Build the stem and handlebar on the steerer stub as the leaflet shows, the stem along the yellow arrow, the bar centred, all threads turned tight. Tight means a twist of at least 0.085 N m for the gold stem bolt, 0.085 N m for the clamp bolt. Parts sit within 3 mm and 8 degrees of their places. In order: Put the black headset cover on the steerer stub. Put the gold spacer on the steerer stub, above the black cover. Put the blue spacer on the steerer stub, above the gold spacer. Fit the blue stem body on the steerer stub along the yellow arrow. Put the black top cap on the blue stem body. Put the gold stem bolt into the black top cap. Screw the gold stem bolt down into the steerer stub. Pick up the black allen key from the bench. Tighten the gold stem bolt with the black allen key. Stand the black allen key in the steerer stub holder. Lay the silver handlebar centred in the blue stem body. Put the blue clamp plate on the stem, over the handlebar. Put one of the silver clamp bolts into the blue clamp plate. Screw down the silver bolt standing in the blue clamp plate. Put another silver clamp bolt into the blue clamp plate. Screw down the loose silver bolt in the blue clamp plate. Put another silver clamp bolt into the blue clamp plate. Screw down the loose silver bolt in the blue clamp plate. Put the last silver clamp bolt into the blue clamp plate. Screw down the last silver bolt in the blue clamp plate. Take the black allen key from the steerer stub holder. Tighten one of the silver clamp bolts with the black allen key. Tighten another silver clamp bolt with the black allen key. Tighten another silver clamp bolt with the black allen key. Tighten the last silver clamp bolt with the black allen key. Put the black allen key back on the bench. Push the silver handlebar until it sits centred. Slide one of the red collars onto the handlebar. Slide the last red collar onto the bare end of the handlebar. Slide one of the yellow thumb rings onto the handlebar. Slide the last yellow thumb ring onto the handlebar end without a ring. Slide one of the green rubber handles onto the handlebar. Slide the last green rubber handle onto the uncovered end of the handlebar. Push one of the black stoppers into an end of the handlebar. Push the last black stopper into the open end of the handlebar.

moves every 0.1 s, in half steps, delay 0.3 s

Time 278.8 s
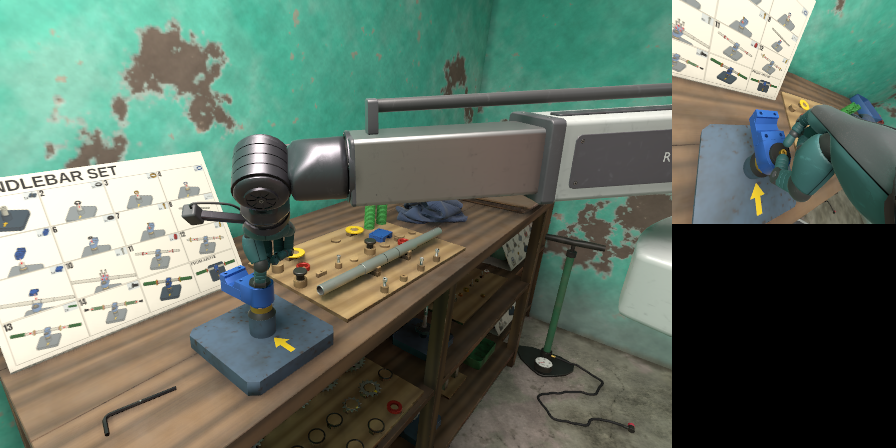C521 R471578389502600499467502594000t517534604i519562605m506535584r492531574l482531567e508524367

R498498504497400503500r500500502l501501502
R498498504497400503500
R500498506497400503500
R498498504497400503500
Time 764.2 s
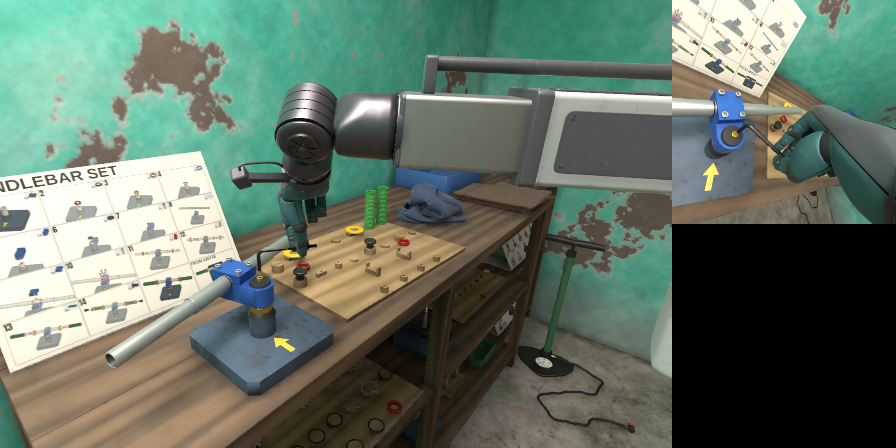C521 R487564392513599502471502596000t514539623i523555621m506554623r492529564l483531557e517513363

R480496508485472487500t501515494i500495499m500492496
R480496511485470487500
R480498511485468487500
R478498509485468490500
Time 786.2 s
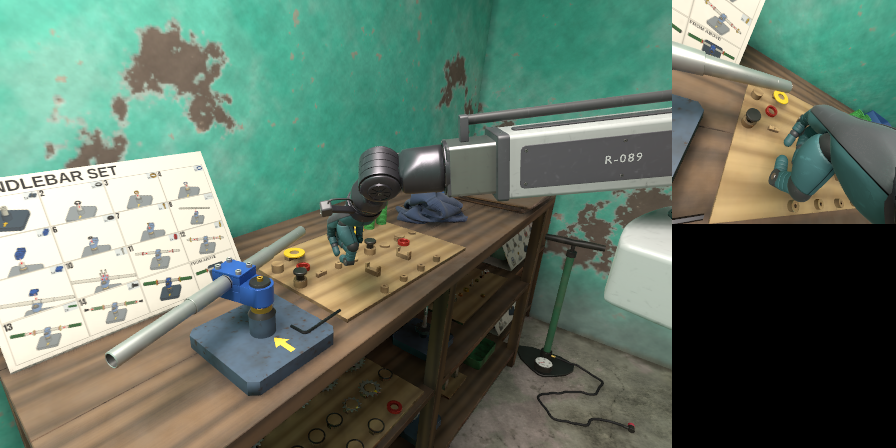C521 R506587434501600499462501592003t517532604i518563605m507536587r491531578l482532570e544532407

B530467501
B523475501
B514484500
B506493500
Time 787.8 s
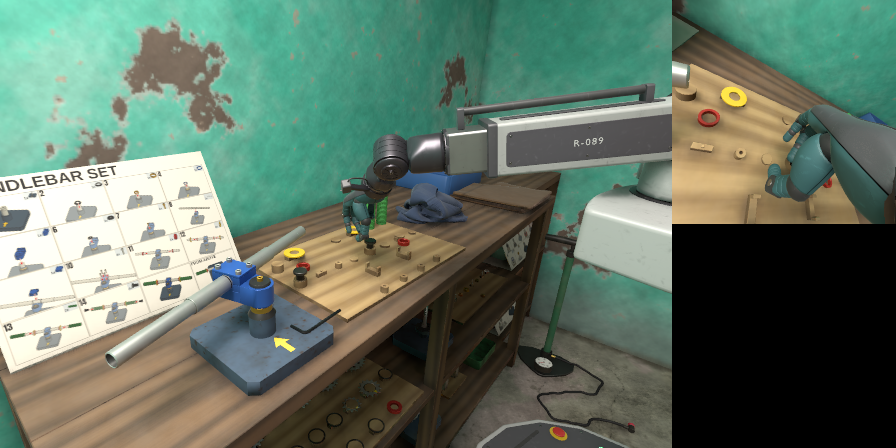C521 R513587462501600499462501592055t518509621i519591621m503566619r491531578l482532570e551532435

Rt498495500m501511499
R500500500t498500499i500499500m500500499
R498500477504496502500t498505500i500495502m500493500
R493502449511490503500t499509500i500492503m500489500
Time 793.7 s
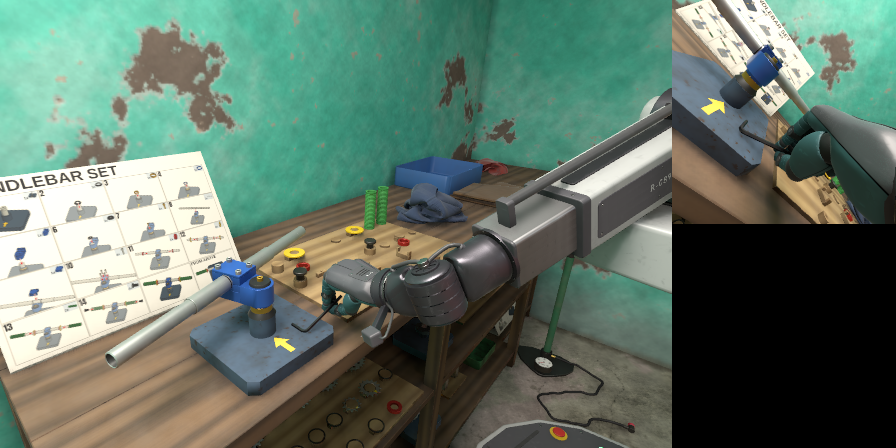C521 R500596400476585547433451555000t516545620i523555621m506551622r492528565l483531557e555557374

R501510501
R500512503t500504499i500499500r499501499l501500501
R500512503l501500502
R500514503r500501500
R500512503
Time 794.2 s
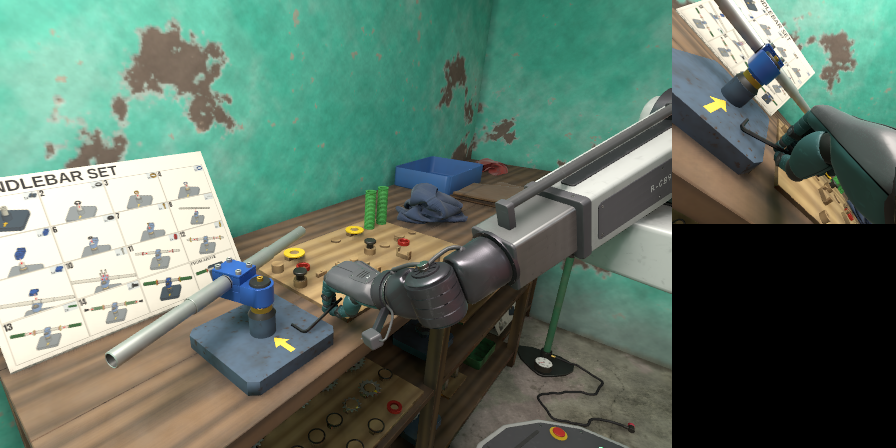C521 R500598400476585547433451555000t516545621i523555621m506552622r492528564l483531557e555558374

R501506501t499501499i500501500m500500499r500500502l501500504
R501502501t499494500i500504501m500506500r499499506l500500504
Rt499488501i500507501m500511500r499501510l500500509
Rt499488501l499501510
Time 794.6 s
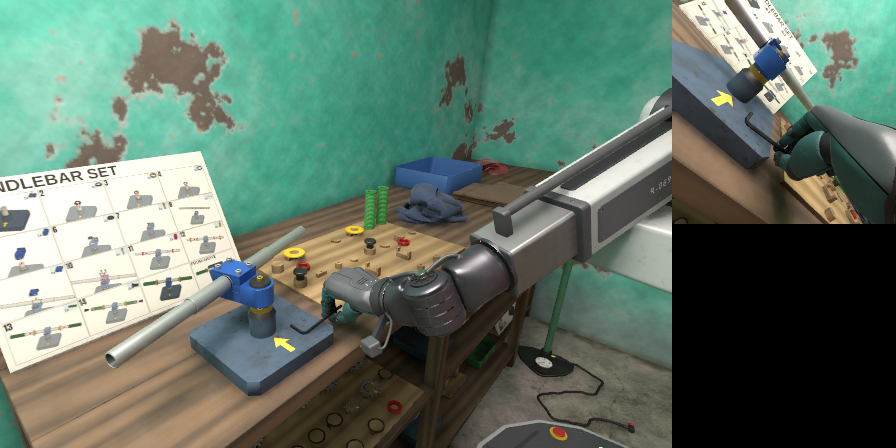C521 R500600400476585547433451555000t516545621i523555621m506552623r492529565l483531558e555560373

Rr500502506
Rl500501505
Rr500501501
hold
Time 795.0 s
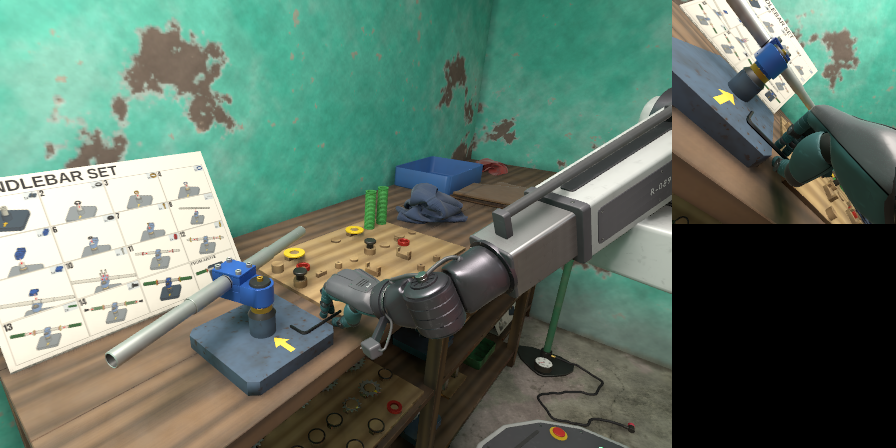C521 R500601400476585547433451555011t515535622i523561623m506561622r491530575l483531566e555560373

R500496503l500501501
R500492503
hold
hold
hold
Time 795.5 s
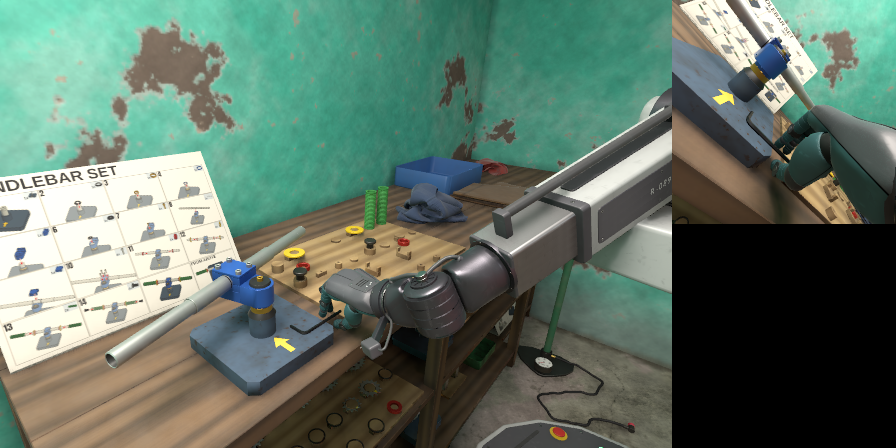C521 R500600400476585547433451555016t515532622i523563623m506563622r492532578l482532570e555560373

R503498500499496501500
R503498497496494501500
R503498494496492501500
R504498496497492503500
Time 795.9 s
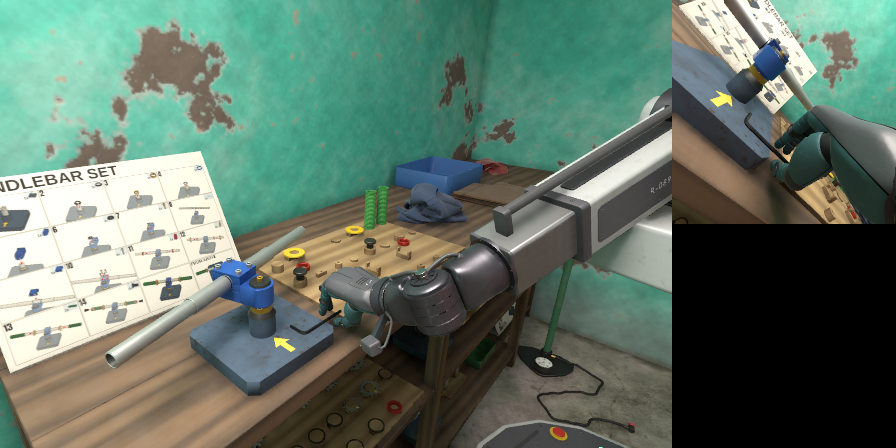C521 R500600400476585546433451555016t515532622i523563623m506563623r492532578l482532570e555560374

hold
R501498501499498501500
R499498501
Rt500503500i500496499m500497500
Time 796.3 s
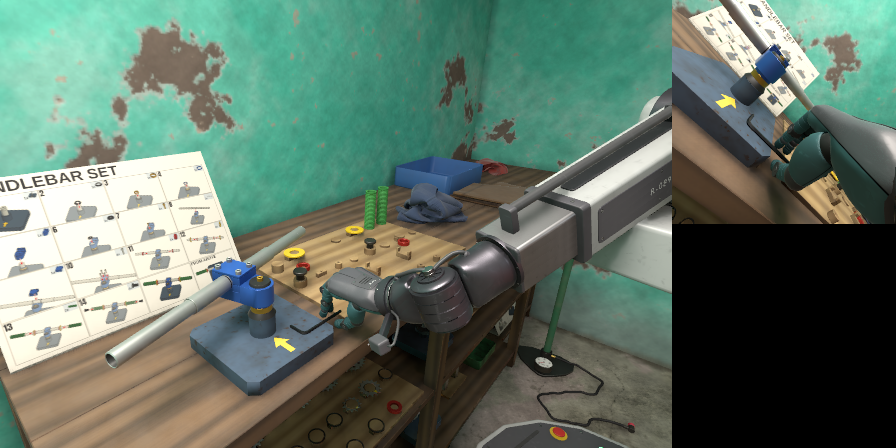C521 R501600398472586543431451553016t515532622i523563623m506563623r492532578l482532570e558559375

Rt500505500i500494499m500496500
Ri500496499m500496500
Rt500504500i500499500m500496500
Rt500504500i500498499m500496500
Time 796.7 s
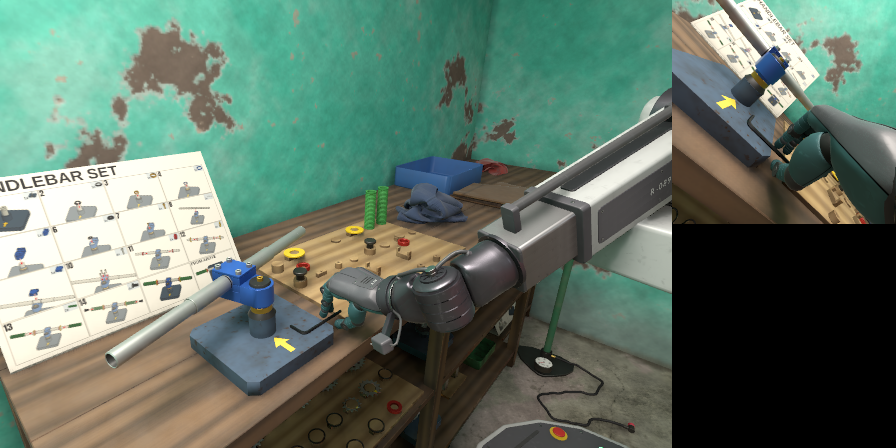C521 R501599398471586542430451552013t515533622i523560622m506561623r492532578l482532570e558559375

Ri500496499m500496500
Rt500504500i500497499m500496500
Rt500501500i500506502m499500500
Rt501506498i500505501m500498499r500499497l501500499
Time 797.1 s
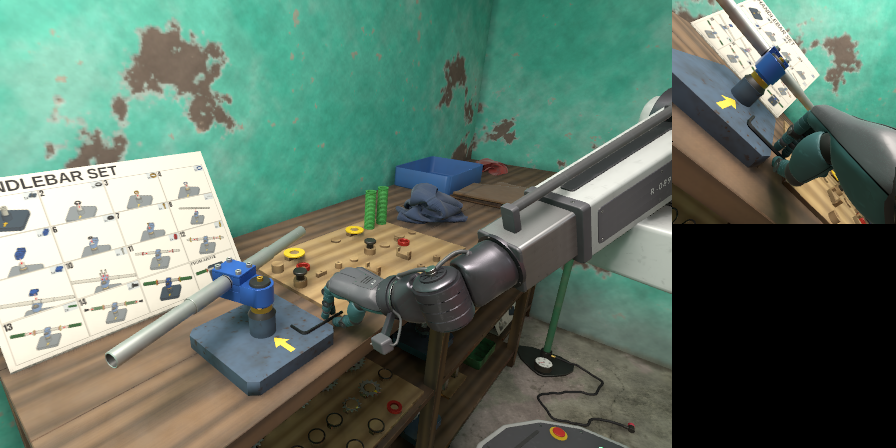C521 R501599398471586542430451552004t515538622i524557622m506556623r492532578l482532570e558559375

Rt501506497i499503501r500499496l501499496
Rt500507498i499499500m500496499r500499496
Rt500505498m499496498r500499496l501499496
Ri500497499r500499496l501499496
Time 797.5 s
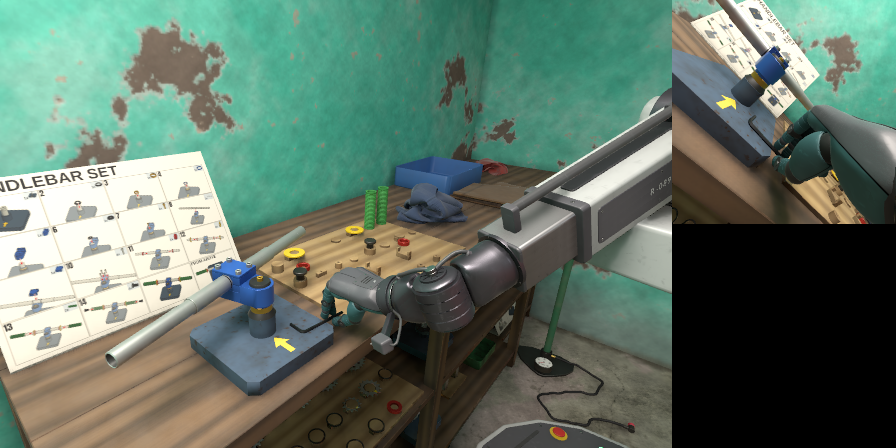C521 R501599398471586542430451552004t515540622i524561623m506556623r492531577l482532570e558559375

Rm500496498r500499496
Rr500499496l501500497
Rt500509497i500497500m500494498r500499496
Rt500512495i499496499m499493497r500499496l501500497
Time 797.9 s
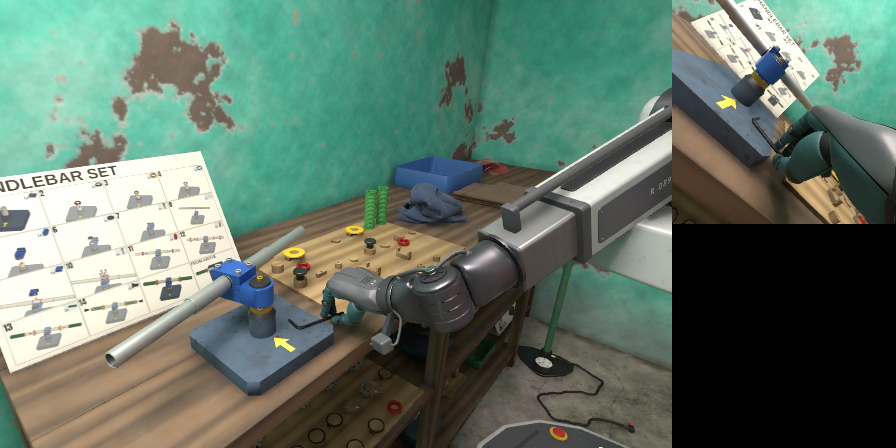C521 R501599398471586542430451552002t516540622i523560622m506555622r492530573l483531564e558559375

R500496503t500513495i499495499r500499496l501500497
R500490503t500512495m499492496r500499496l501500497
R500486503r500500496
R501486501l500500498
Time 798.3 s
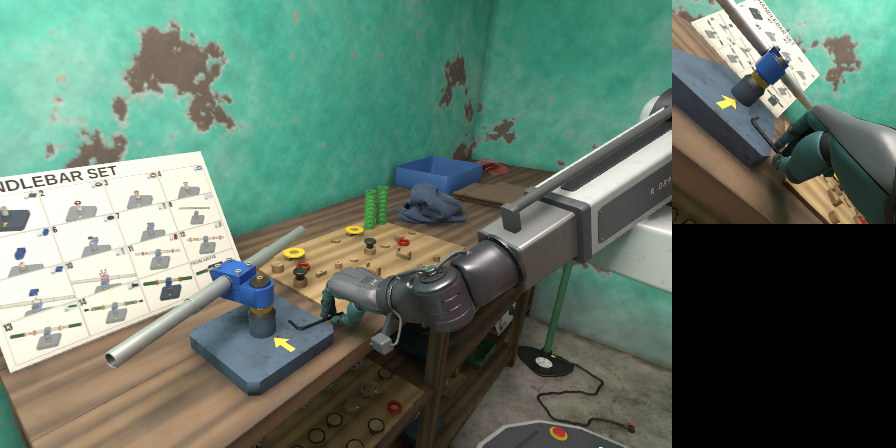C521 R501599398471586542430451552001t515541621i523560622m506555623r492529569l483531561e558559375

R501490501r500500497
R500494503
hold
hold
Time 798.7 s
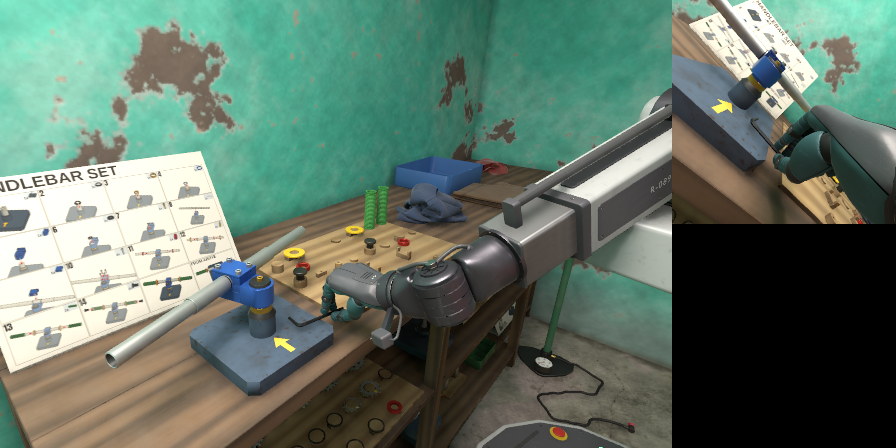C521 R501597398471586542430451552001t515541621i523560622m506555623r492528565l483531557e558557375

hold
R501488501t500513495r499501499
R501474501
R500460503499502499500
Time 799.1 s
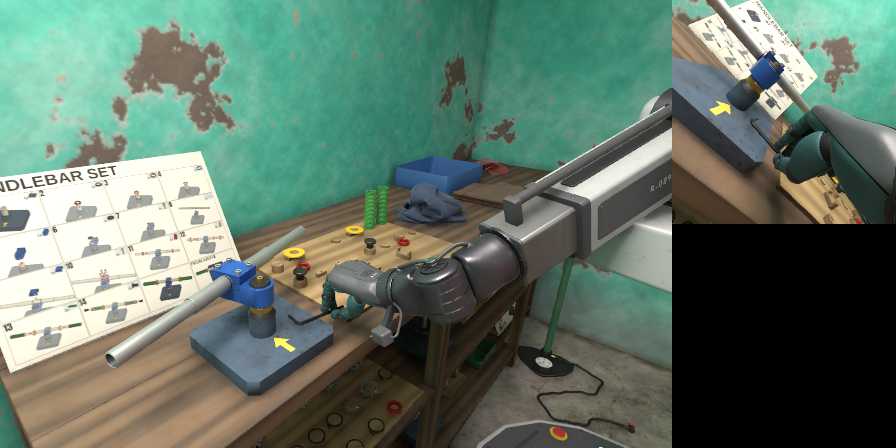C521 R501596398471586542430451552001t515541621i523560622m506555623r492528564l483531557e558556375

R497450503496504498500m500491496
R494442503492506497500
R493440501488510493500
R493438501486512491500
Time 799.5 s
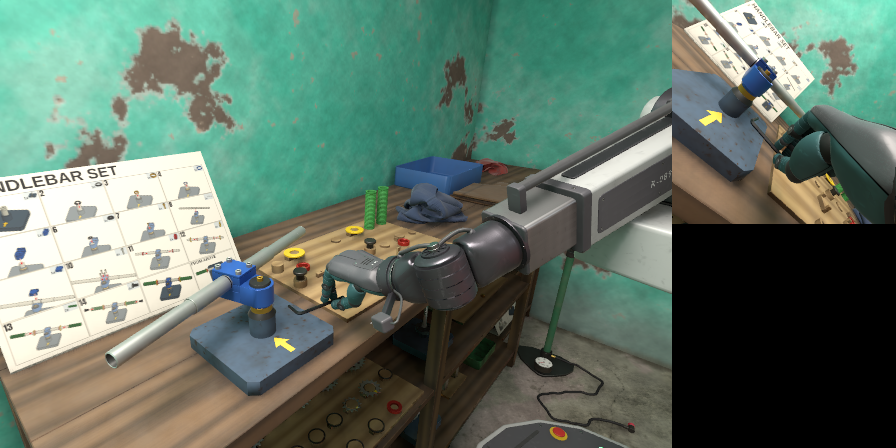C521 R500588398473587542431452554001t515541622i523560622m506555623r492529564l483531556e558549375

R490438501488512493500
R490438501486512494500
R491438503485512492500
R491438503486512491500
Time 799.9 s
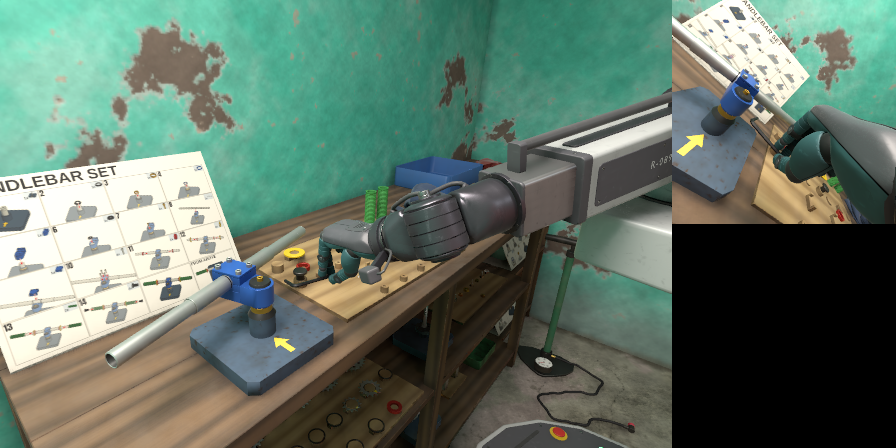C521 R499575397481592535433462564001t515541622i523559622m507555623r492529564l483531556e553534375

R491440503488512493500
R491454503485512492500
R491468503480510491500
R493480504479510492500
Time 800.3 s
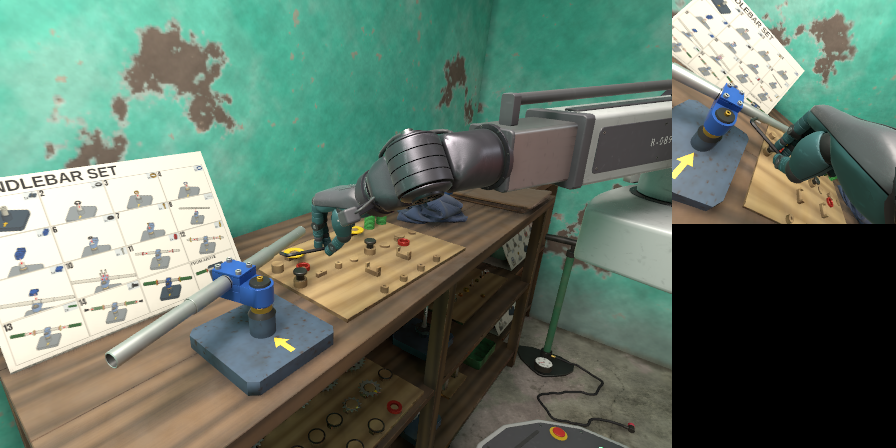C521 R497562397489596526438473573001t515541622i523559622m507555623r492529564l483531556e546519375

R494488503479510492500
R494494503479508489500
R494496505479508489500t499512494
R494496505479510492500
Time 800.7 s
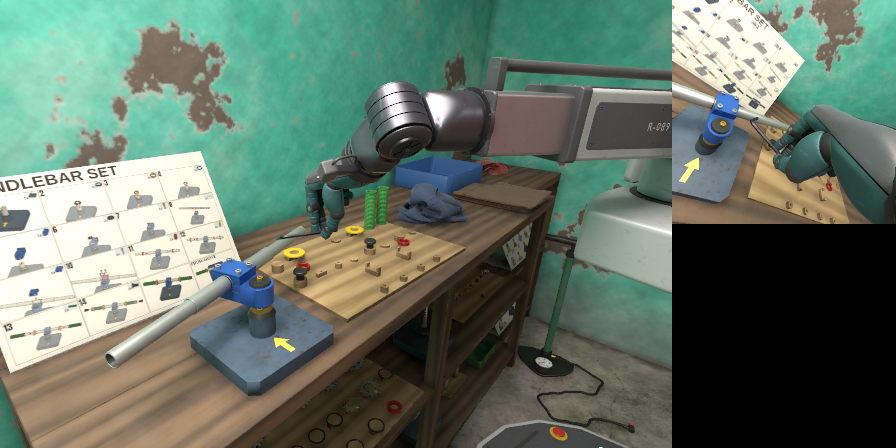C521 R496557396497599511443489581001t515541622i523559622m507555623r492529564l483531556e540510379

R496496504478510491500
R496496504478508491500
R494498505478508491500
R494498505478508491500
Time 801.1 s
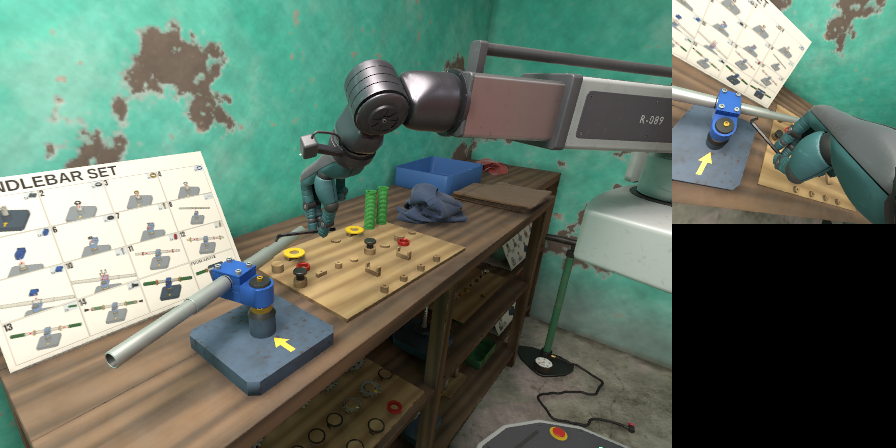C521 R495557396505600495448507585001t515541621i523559622m507554623r492529564l483531556e534506384

R494498505478508494500
R496500504478506494500
R496500504478506494500
R494500505475506493500
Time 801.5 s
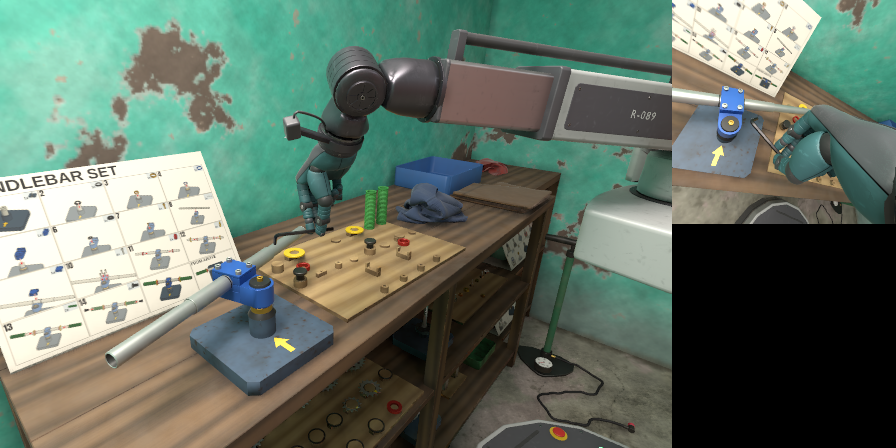C521 R493557395510597478454524586001t515541621i523559622m507554623r492529564l483531556e529503390

R494500505475506493500
R496500504476504495500t499512495i500496499m499490495
R496502504476504495500
R496502504476504495500
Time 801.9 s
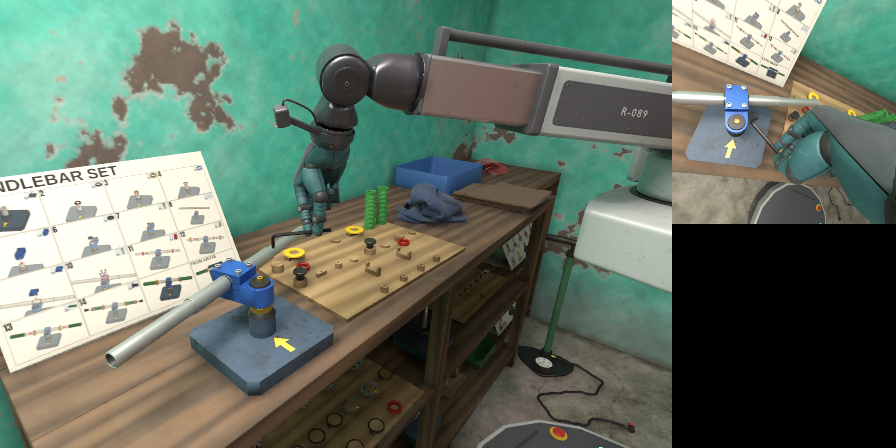C521 R492557395513591460460542582001t515541621i523559622m507554623r492529564l483531556e525501398

R494504505476506495500
R493504504476504495500
R493504504475504496500
R494506503475504496500
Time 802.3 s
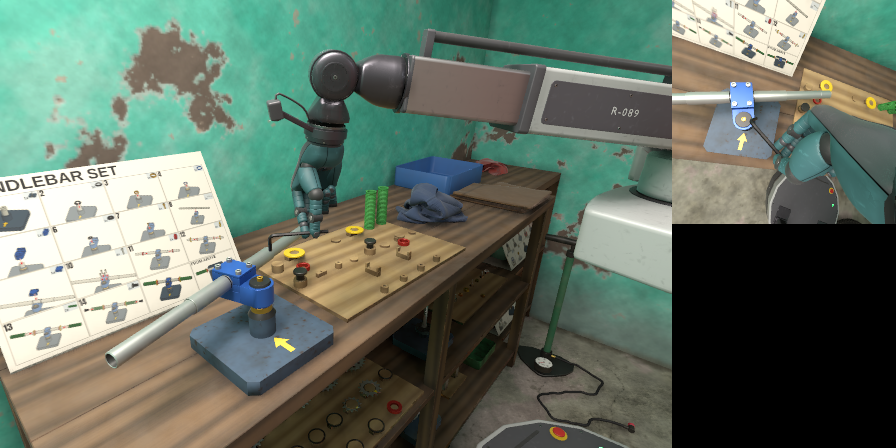C521 R491557394515582444465557574001t515541621i524559622m508554623r492529564l483531556e523502406

R494508503475502496500
R491510503475502499500
R491512503476500501500
R491516503474500502500
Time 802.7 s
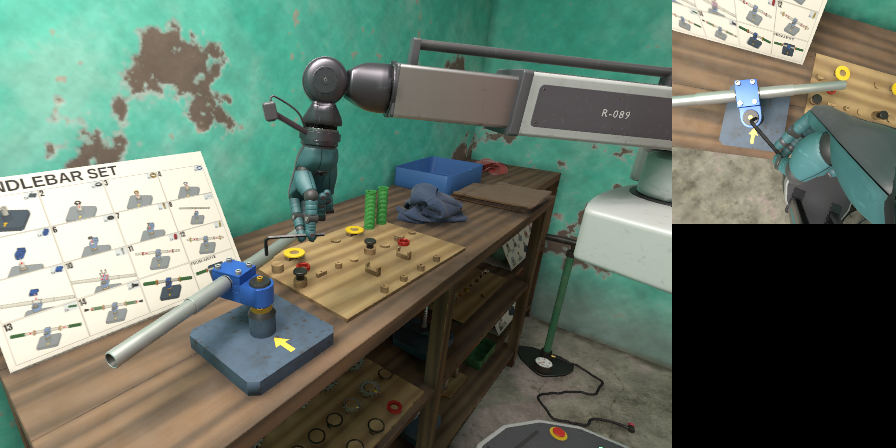C521 R490558394515569429468571563001t515541621i524559622m508554623r492529564l483531556e520505414

R491520503476500501500
R494522503480500499500
R496524501486500500500
R497514503i500497499m497489494
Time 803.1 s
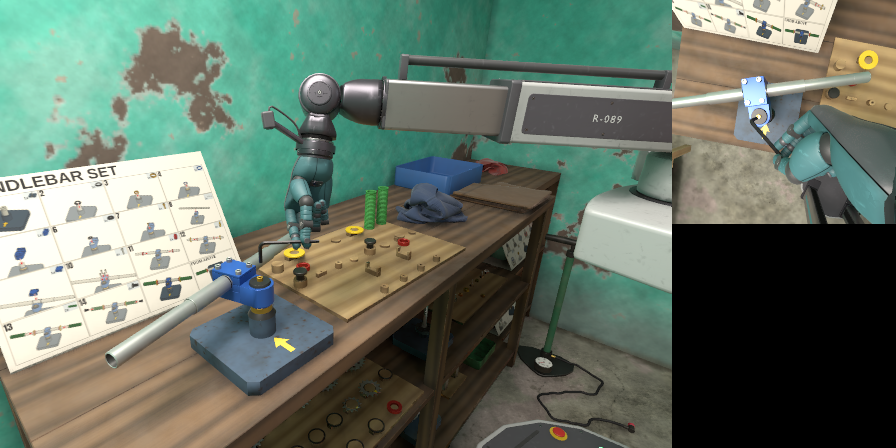C521 R488562393515555418468581549001t515541621i524559622m508554623r492529564l483531556e518512422

hold
hold
Ri499496499m501491495
hold
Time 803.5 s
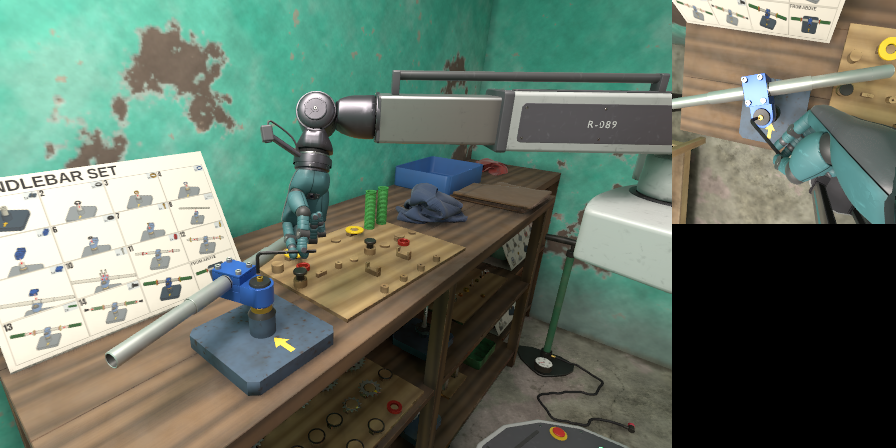C521 R487565393515550414468584543001t515541621i524560622m505554622r492529564l483531556e517516424

R501504504500498503500
R501508504498496504500
hold
hold
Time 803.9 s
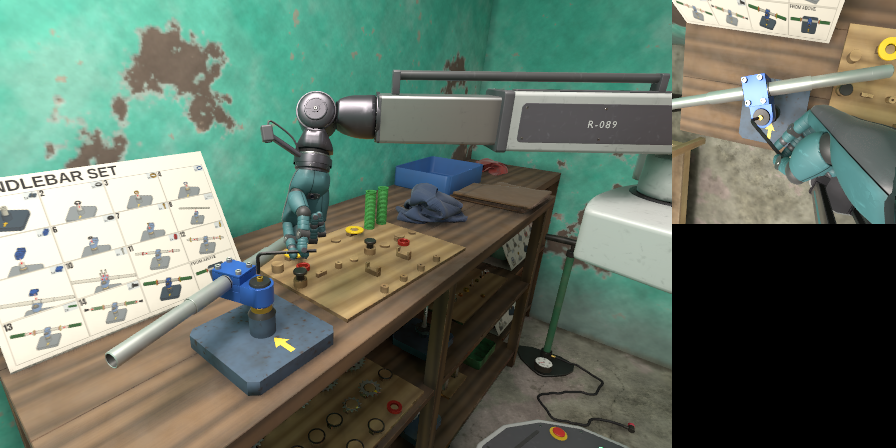C521 R487565393515550415467584543001t515541621i524559622m507554622r492529564l483531556e517516424

R500500503
R500502503
hold
R503500503
